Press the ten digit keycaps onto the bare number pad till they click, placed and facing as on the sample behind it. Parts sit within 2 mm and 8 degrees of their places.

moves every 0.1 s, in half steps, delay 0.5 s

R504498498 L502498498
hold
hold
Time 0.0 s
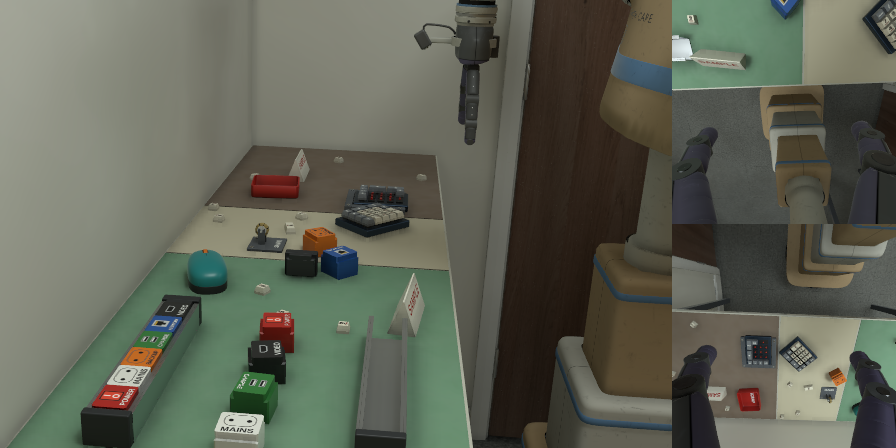C518 R566538632500600500492500400126t500426646i500574647e603455671 L553558554500600500508500600126t500575646i500426647e564471504

R502496498
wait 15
R503502496e492512501 L504502498
R503512496e483534508 L504512498e496520500
R502524498e477556513 L504524498e494538499
R502538498e475570513 L502538498e494550499
R502550498e473578511 L502550498e492556501
R502544498e479570507 L501544496e494552501
R504540498e484560504 L503540496e496550500
R503538496e490550501 L504538498e496546500
R504536498e494542499 L504536498e498544502
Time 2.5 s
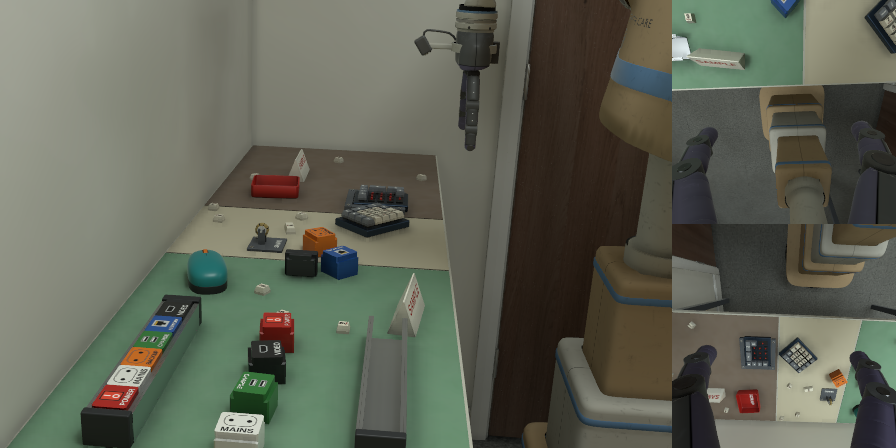C518 R566541632500600500492500400126t500426646i500574647e601461673 L553561554500600500508500600126t500575646i500426647e564475504

R504534498e496540499 L502536498e498544500
R502536498e496540499 L502536498e496544500
R502536498e496540499 L502536498e496544500
R502534498e498538498 L502534498e496544500
R504534498e498540498 L504536498e496546500
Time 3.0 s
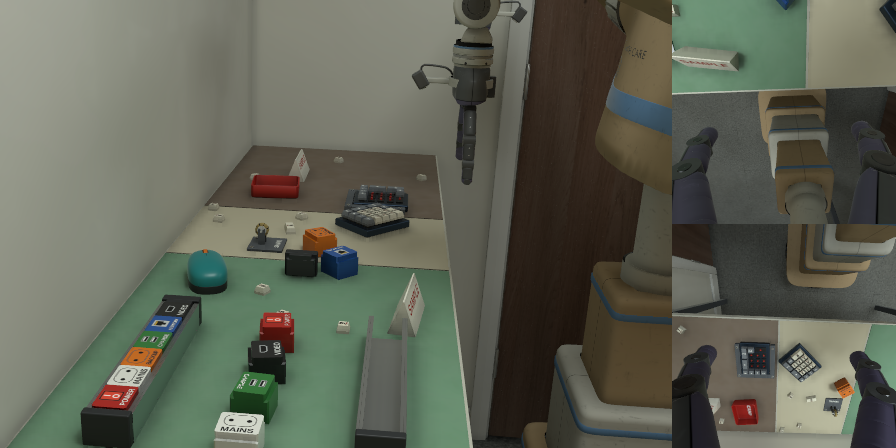C518 R566554632500600500492500400126t500426646i500574647e597479676 L553574554500600500508500600126t500575646i500426647e562489503

R504538498e496542499 L504540498e496548500
R504534498e498540498 L502536498e496546500
R502524498e500534496 L502524498e498540500
R502510498e500520496 Le500528500
hold
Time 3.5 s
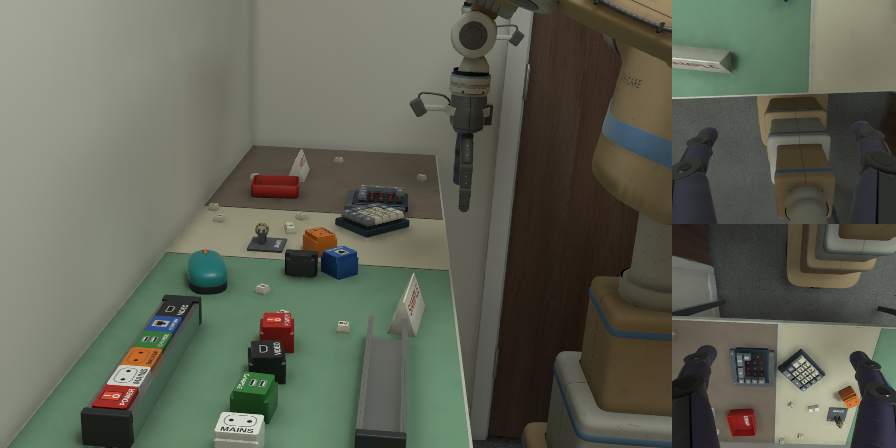C518 R566564632500600500492500400126t500426646i500574647e596489676 L553584554500600500508500600126t500575646i500426647e561500503

hold
hold
L502502498
Rt500502500i500498500 Lt500498500i500502500
Rt500512500i500488500 Lt500488500i500512500
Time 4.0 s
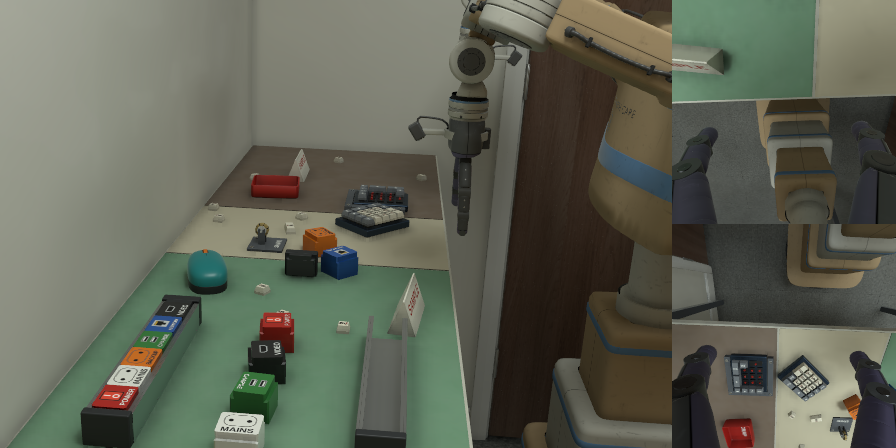C518 R566572632500600500492500400126t500426646i500574647e597498676 L553592554500600500508500600126t500575646i500426647e561511503

L501498496t500488500i500512500e504490498
Rt500510499i500489499 L499498492t500490500i500511500e503488496
Rt500507499i500490499 L495496491t500493500i500511500e503490494
Rt500506500i500489500 L492498487t500494500i500511500e503490492
Rt500505500i500488500 L490498485t500495500i500511500e503490490
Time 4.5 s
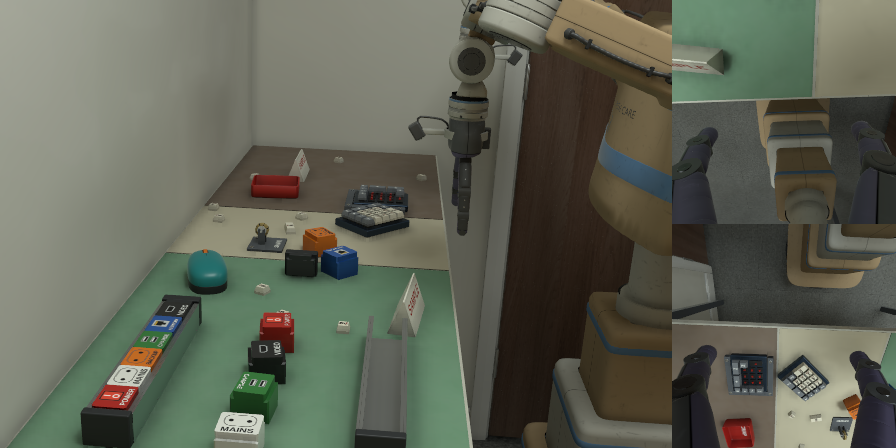C518 R566572632500600500492500400126t500426646i500573647e597498676 L553592554500600500508500600126t500574646i500427647e560511503

Rt500506500i500487498 L488498481t500494499i500511499e502490488
Rt500507500i500488494 L485498480t500493500i500511495e502492486
Rt500508500i500487487 L483498478t500492500i500512490e502490486
Rt500508499i500488486 L479498474t500492499i500513485e504486485
Rt500508496i500489490 L476496471500502500500t500492496i500511488e504488483
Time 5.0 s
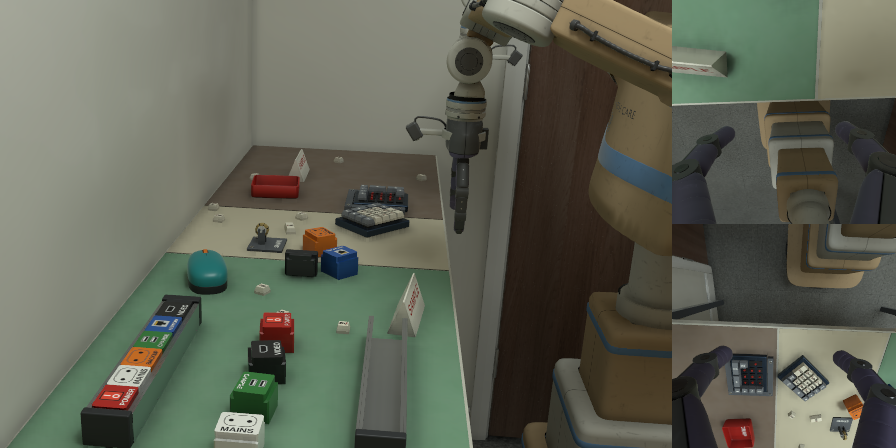C518 R566572632500600500492500400096t500442646i500555646e597498676 L552592553500600500508500600096t500558647i500445647e561508502

Rt500508493i500490496 L474498469t500492493i500510493e502494482
Rt500509490i500490499 L471498465t500492490i500510498
Rt500512488i500495500 L469498462t500488488i500511500
Rt500510491i500495500 L467498458t500490491i500505500
Rt500508495i500496500 L463498458500502502500t500492495i500504500
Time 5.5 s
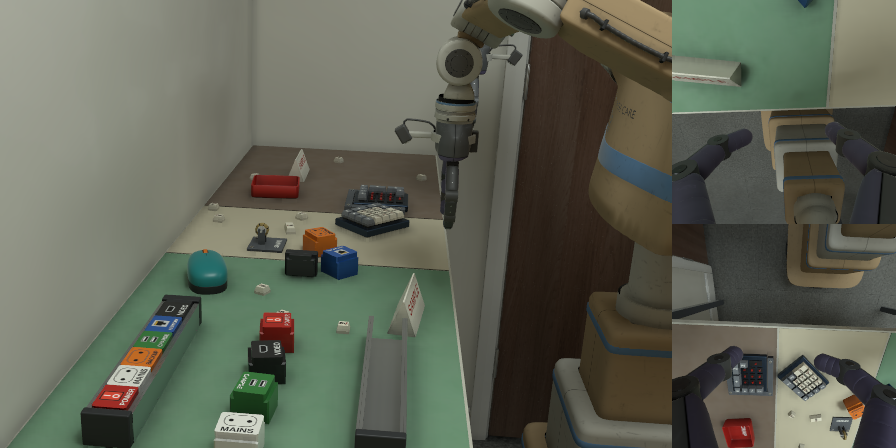C518 R566572632500600500492500400061t500454645i500532633e597498676 L546592547500600500508500600062t500546646i500467635e563504497

Rt500506499 L460498455t500495498i500502500
Rt500505500 L460498453t500495500
Rt500508500 L460498453t500495500
Rt500505499i500496498 L458498453t500495499i500503499
Rt500500499i500499500 L460498453500502500500t500499500i500501500
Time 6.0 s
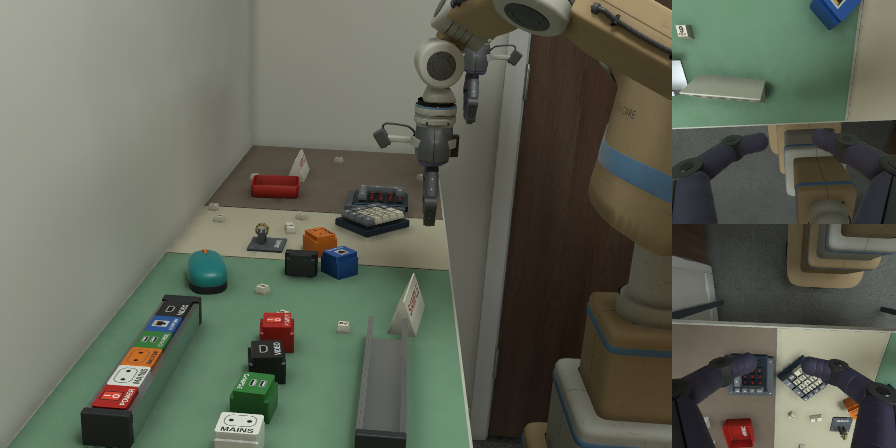C518 R566572632500600500492500400036t500469631i500522631e597498676 L538592538501600500509500600035t500531632i500479631e562504492

Rt500500499i500496498 L464498456t500498499i500504498
R504498498t500506497i500490495 L467498460t500494497i500510495
Rt500501500i500501500 L469498464t500499500i500500499
Rt500501501i500504502 L471496465t500499501i500496502
Rt500499502 L474496469
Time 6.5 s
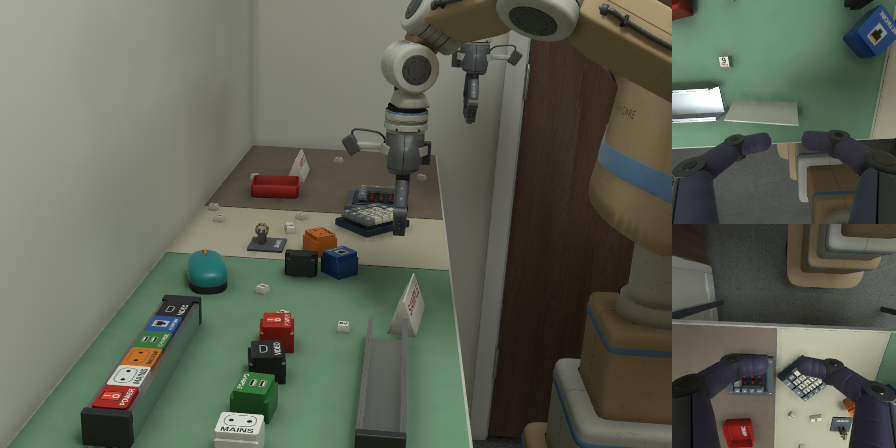C518 R566572632500600500492500400021t500479630i500517630e597498676 L525592525500600500510500599023t500522630i500482630e562505486

L476498473500502502500
L481500474
L483502476
L485508480
L488530483
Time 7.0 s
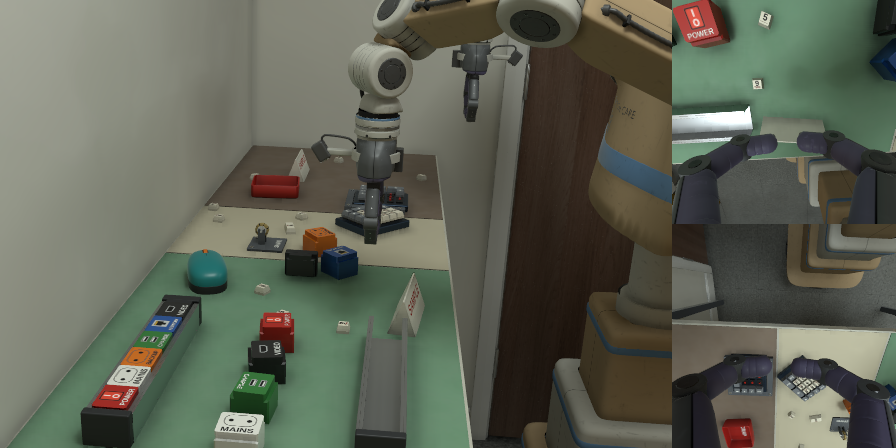C518 R566572632500600500492500400018t500481629i500515629e597498676 L517592515501600500511500599018t500520629i500485629e561506485

L490556485e480552502
L492580487e476570503
L495592491e480572500
L497578494e486562504
L501552496e493546507
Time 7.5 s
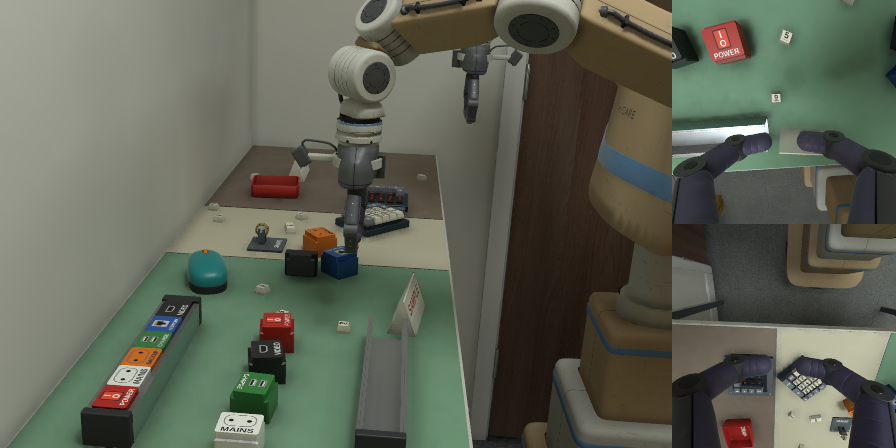C518 R566572632500600500492500400020t500481630i500518630e597498676 L511593509500600500512500599021t500519630i500482631e561509486

L504524500e494528503
L504506500e499512506
hold
hold
hold
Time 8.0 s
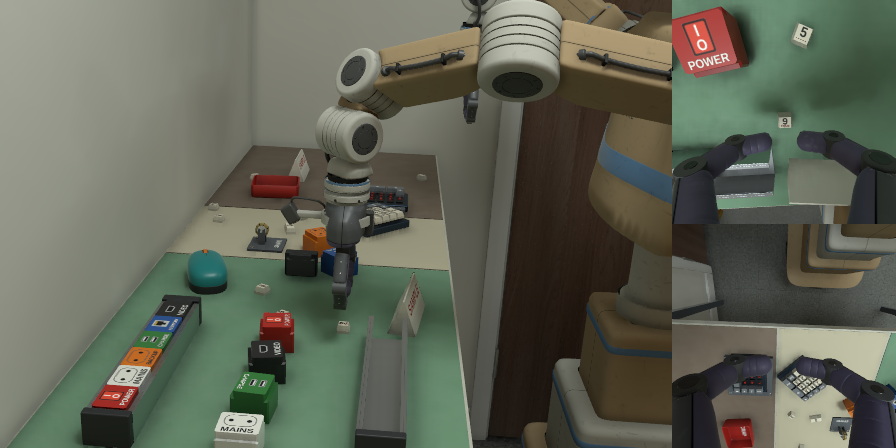C518 R566572632500600500492500400020t500481630i500518630e597498676 L508613506500600500512500599021t500519630i500482631e556524485

hold
hold
R504496498 L506494499
L508494497
R504496498 L506496497
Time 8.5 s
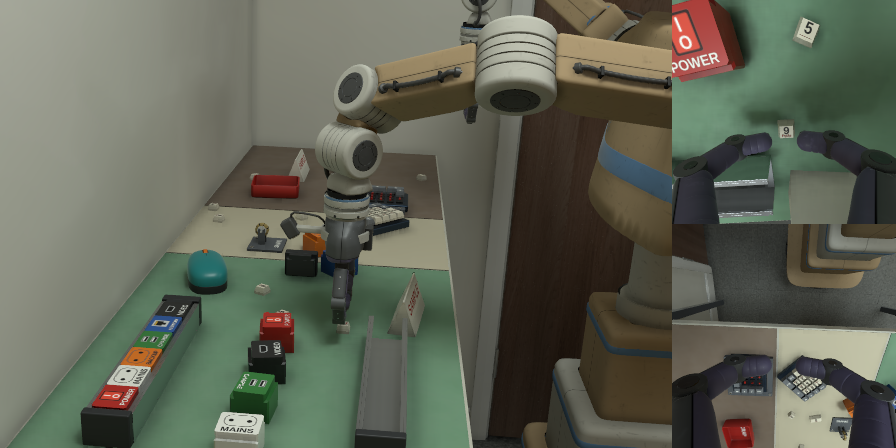C518 R566572632500600500492500400020t500481630i500518630e597498676 L508617506500600500512500599021t500519630i500482631e556526485

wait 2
L504510500
L506522499500498500500
L506520499
L504512500t500494500i500505500
L504506500
